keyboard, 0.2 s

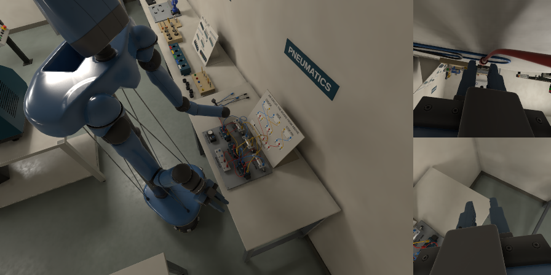R -24 917 293, 67 65 -37, -49 0 -87, 26. L -80 1307 1183, -40 57 71, -87 0 -49, 22. Base. Camera 2134, -8 82 57, 100 10 0

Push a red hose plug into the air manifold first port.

L> a3 f7 w4
